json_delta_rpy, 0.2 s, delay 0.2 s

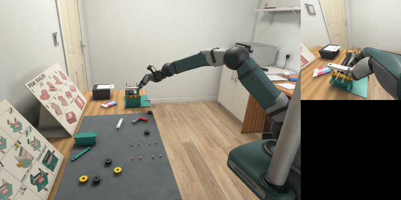R 705 420 128, 15 67 -72, 98 -20 2, 2, tips 16 35 124, 16 57 125, 7 45 63. Base. Camera -385 715 527, 87 -29 -39, -32 -95 1

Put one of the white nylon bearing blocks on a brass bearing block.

{"arm": {"position": {"x": 0.0, "y": 0.0, "z": -0.9}, "grip": 0.00}}
